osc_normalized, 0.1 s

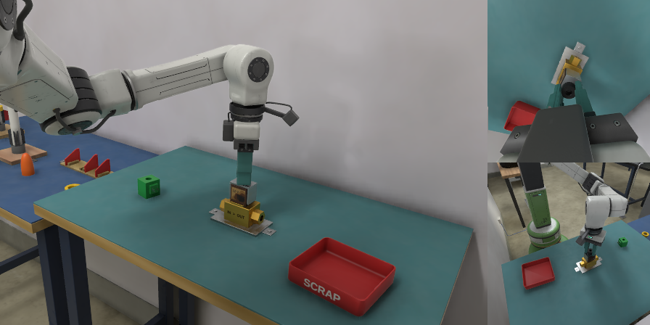R 859 55 110, 0 0 -100, 79 61 0, 26. Camera 183 -419 460, 76 54 -36, 59 -81 5

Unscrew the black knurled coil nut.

[0.000, 0.000, 0.000, 0.000, 0.000, 0.000, 0.24]
